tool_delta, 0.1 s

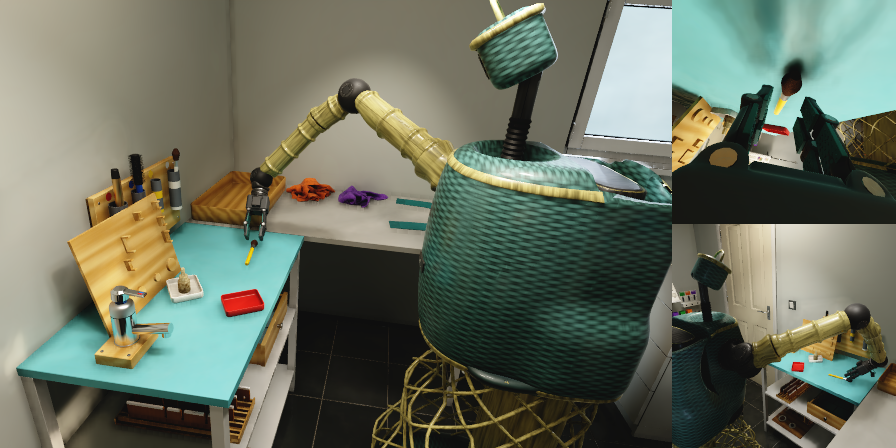R -256 676 1399, -1 70 -71, 100 1 0, 39. Base. Camera 731, 3 40 91, 100 -7 0

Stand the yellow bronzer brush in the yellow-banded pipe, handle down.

R513501512500500500500 B500500500
